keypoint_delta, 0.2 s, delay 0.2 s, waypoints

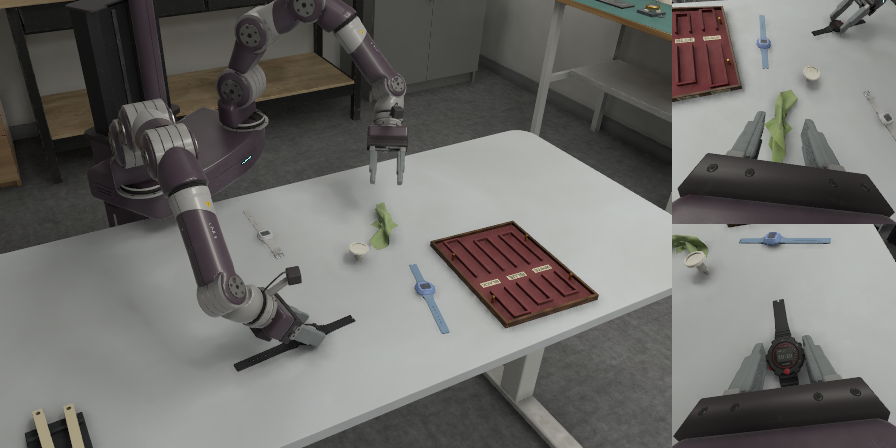R -45 846 904, 61 70 38, 53 0 -85, 51. L 124 756 1315, -4 71 -70, -100 0 5, 52. Base. Camera 869, 0 56 83, 100 -1 0

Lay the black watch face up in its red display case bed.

R499470501505500494499500502 L501501500499499500499500500 B500500500
